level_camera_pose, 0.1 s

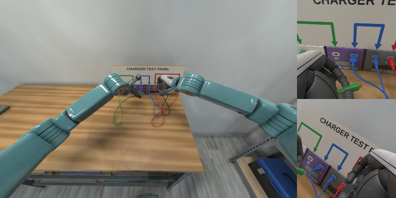R 57 343 444, -34 90 28, -19 -36 91, 11, tips 18 28 106, 17 65 108, 6 44 74. L -52 392 449, 58 80 13, 44 -18 -88, 0, tips 18 -36 105, 19 -55 107, 7 -45 63. Base. Head 0 43. Camera 472, 0 68 73, 100 0 0
R514586361466590528481464591011t500500500i500500500m500500500 L487598362558580513544482412000t500500500i500500500m500500500 B500500500 E500500

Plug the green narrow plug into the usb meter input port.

Rt500500501m500499500 L486595363562578510552469420000t500497498i501503498
